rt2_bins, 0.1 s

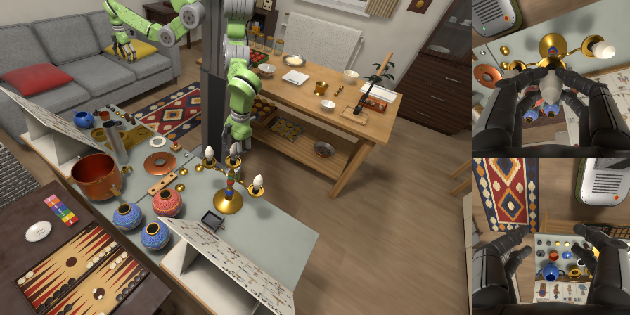R 185 -483 281, 0 0 -100, -8 100 0, 65, tips 18 -40 146, 18 40 146, -18 40 146, -18 -40 146. L 452 474 332, -1 -3 -100, 33 94 -3, 9, tips 19 13 145, 18 -13 145, -18 -13 145, -18 13 145. Base. Camera 939 749 883, -61 -33 -72, -56 82 10

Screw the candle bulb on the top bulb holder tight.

0 128 128 128 128 128 128 123 128 128 128 128 128 128 128 128 128 128 128 128 128 128 128 128 128 85 255 128 128 128 128 128 128 128 128 128 128 128 128 128 128 128
